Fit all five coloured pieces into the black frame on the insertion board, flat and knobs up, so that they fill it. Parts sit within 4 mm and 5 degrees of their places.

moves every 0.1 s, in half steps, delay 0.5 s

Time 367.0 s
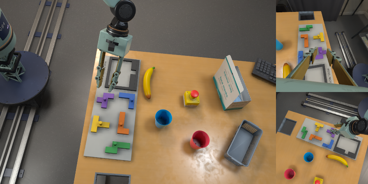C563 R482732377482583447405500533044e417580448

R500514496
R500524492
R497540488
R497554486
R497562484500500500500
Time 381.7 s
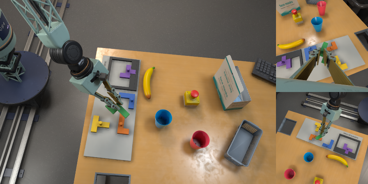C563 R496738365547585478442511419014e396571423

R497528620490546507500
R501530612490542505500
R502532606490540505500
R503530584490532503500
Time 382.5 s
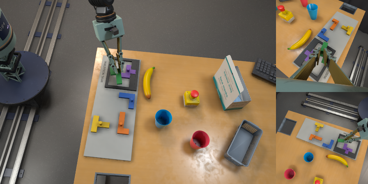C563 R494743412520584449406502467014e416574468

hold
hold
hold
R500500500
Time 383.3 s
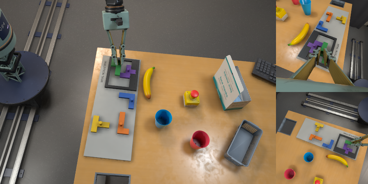C563 R495748422511581443402500481014e422580476

R496504502
R496508502
R500510500
hold
R502502500
R500504500
R500508500
R500510500
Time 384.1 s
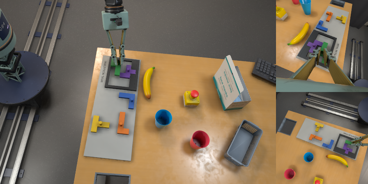C563 R494749423511581443402500481014e423580476

R500508500
R500508500
R500506502
R500504502
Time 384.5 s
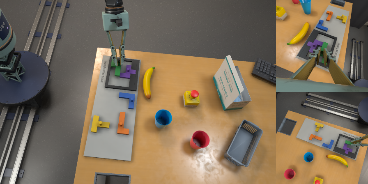C563 R494750423511581443402500481014e423581476

hold
hold
hold
hold
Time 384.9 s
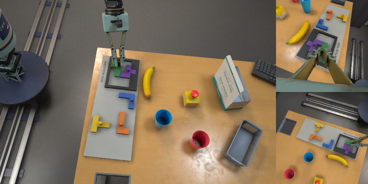C563 R494752423511581443402500481014e424582476

R500500500500500500512
hold
hold
hold
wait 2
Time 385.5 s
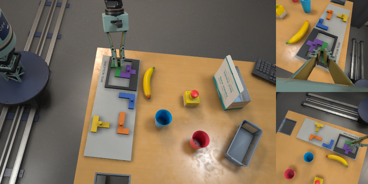C563 R495752423511581443402500481014e424582476

R500494500
R500486500
R500474498
R502468494500502500518
R509462477498508500500
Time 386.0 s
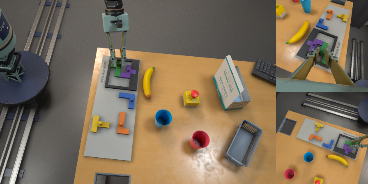C563 R495752423511581443402500481026e424582476

R518460459496514500500
R528464436496524502500
R535470418494530502500
R543482405496534502500
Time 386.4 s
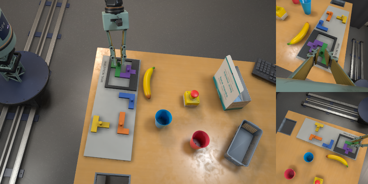C563 R495748422511581443402500481028e422579476

R542492399496536500500
R544502395496538498500
R544510397498536496500
R540516401500532496500
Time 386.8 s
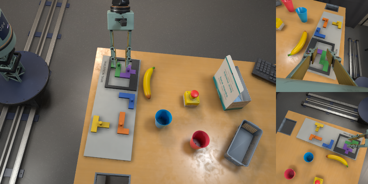C563 R500740410501580440400499497044e423582470

R533520412502528494500
R524520434500520494500
R515516455498512494500
R509510477
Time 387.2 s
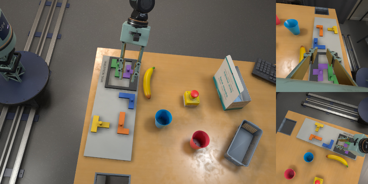C563 R509739389484581443403498525044e432598457

R504506492
R502502500498498498500
hold
hold
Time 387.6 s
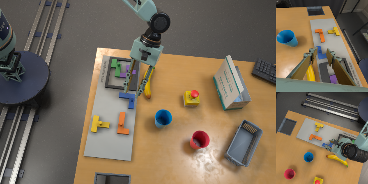C563 R514743374476583449409499541044e437612446

hold
hold
R498510498
R498518496
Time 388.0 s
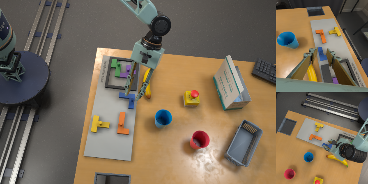C563 R515743373477582448409500541044e438613445

R498526494
R498526494
R498524496
R500522496
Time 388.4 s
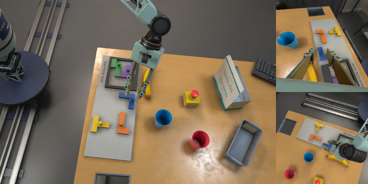C563 R515745373477582448409500541044e438613445

R500518498
R500514498
hold
hold
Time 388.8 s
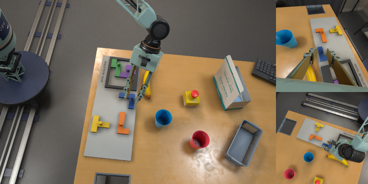C563 R514750372477582448409500541044e439616444

R500500500500500500460
R500500500500500500460
R500500500500500500460
R498500502500500500460
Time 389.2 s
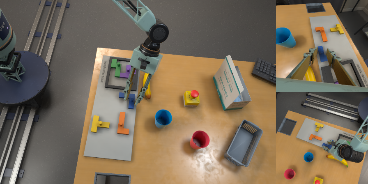C563 R514752372477582448409500541044e439618444

R500500502500500500471
R500500500
hold
hold
R500494500
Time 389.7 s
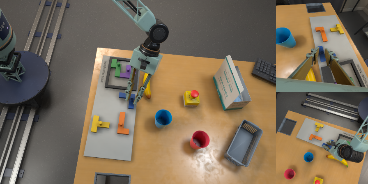C563 R514752372477582448409500541015e439617444

R500488502500498500500
R496478504500488502500
R492474508498476506500
R489470515498460508500
R485472521499444512500
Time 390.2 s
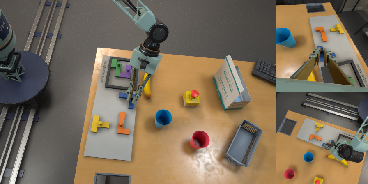C563 R514752372477582448409500541013e439617444

R481476523501432514500
R480484527503426514500
R480494527505428514500
R480498527509430512500
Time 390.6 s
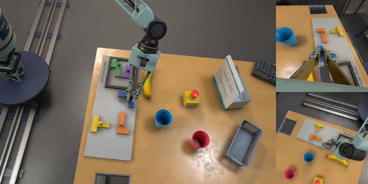C563 R513748373482581445404498529013e436608447

R479500525511432511500
R477498525513432509500
R477500525512434507500
R477500525514436507500
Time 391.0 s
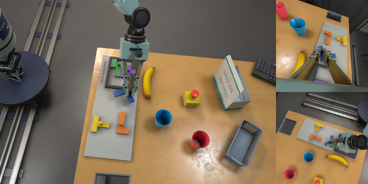C563 R509744378504579439403488478013e426590451

R477500523514436505500
R479500521514438503500
R477502523514438501500
R477502525514438501500
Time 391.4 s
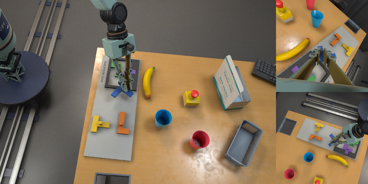C563 R505744384526583451428483433013e414578447

R475504525514438499500
R475504523514438497500
R483502519514436495500
R479502521514436497500
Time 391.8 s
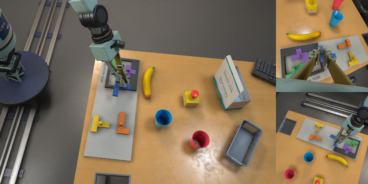C563 R501743390541587472466486407013e405571438

R483502521514436495500
R481500521512434495500
R483502521512432493500
R483506521512432495500
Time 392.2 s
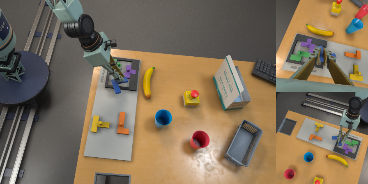C563 R495744397547588503517494402013e399571428

R485512517510434495500
R485516515508442498500
R493516510506456498500
R498514506504472498500
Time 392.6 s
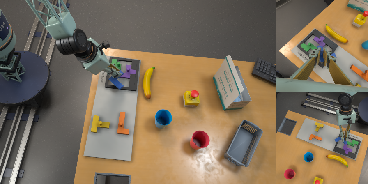C563 R491744402543586527556498417013e398576417

R500508502502486498500
R502504500
hold
R502502498500500500500
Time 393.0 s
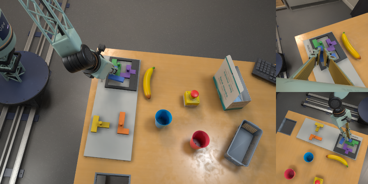C563 R487746407527584548587500450013e403586410

hold
hold
hold
hold
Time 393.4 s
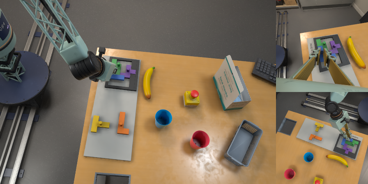C563 R486748408523583552591500459013e404589409

hold
R500504500
R500506500
R500508500
R500508500
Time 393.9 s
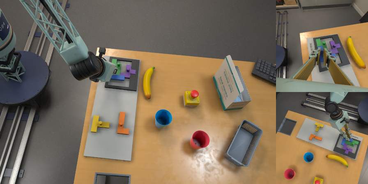C563 R487748407523582552591500459013e404589409

R500510500
R500512500
R500510500
R500510500
R500506500
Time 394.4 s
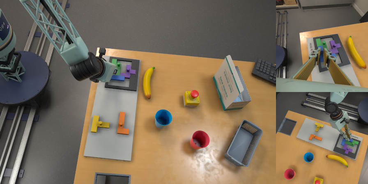C563 R487749407523582552591500459013e405590409

R500504500
hold
hold
hold
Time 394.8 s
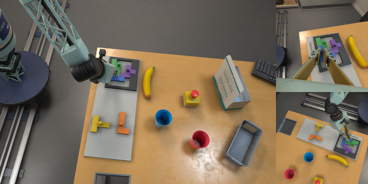C563 R487752407523582552591500459013e406592408

hold
R500500500500500500512
hold
hold
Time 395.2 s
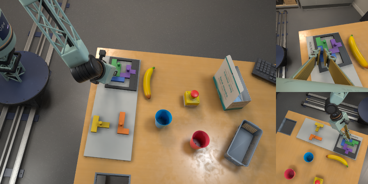C563 R487752407523582552591500459013e406592408

hold
hold
hold
hold
hold
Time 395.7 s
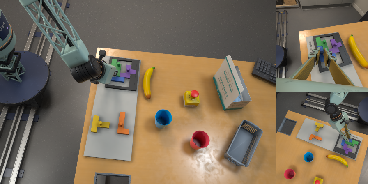C563 R487752407523582552591500459026e406592408

R500496500
R500488500
R500480498
R498476492500500500518
R496474474502502500500
R493474452502504500500
R490480424502506500500
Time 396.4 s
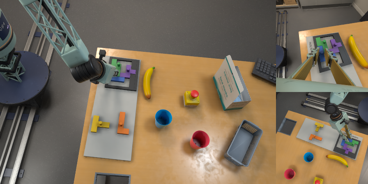C563 R487751407523582552591500459026e406591408

R488486405502508502500
R485492387502510502500
R485494383502510500500
R485494381502508498500
